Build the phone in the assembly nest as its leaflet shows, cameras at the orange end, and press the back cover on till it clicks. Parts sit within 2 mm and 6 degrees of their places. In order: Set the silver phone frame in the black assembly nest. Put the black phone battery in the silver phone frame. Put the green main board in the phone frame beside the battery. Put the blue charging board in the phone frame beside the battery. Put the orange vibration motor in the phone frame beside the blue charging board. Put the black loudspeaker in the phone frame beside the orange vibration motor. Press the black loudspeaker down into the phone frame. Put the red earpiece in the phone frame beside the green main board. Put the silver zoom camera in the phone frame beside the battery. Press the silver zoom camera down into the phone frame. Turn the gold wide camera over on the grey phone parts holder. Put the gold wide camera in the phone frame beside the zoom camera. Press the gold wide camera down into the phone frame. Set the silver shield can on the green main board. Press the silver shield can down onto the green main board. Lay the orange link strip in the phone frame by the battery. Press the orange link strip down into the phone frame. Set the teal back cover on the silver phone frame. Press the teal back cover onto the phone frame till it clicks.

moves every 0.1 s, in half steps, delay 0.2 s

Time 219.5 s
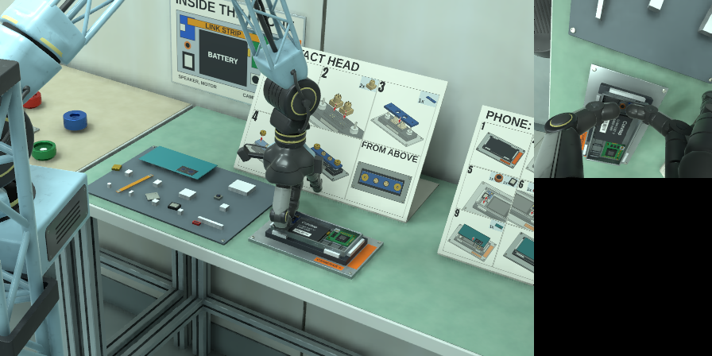C530 R518740623501600500529499596008t500483658i530624657m500514661r470624657e471568594

R484472506500498500500t500499500m500501500
R464474514500492500500t500495500m500505500
R442484519500482500500t500494500m500506500
R421490526500466500500
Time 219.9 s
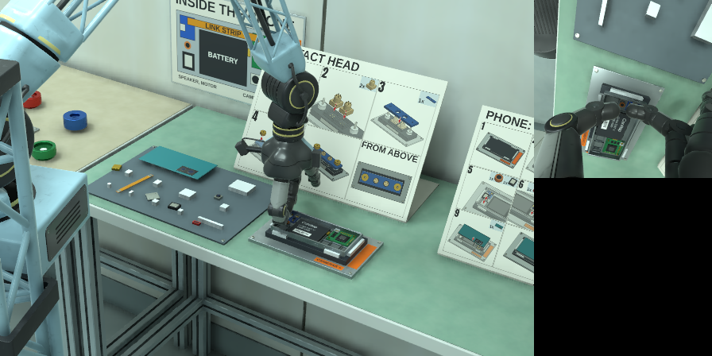C530 R517737623501600500529499596008t500483658i530624657m500515661r470624657e469565593

R410494530502452501500
R405496532502442501500
R407498533502436501500
R405500532504432502500m500500499
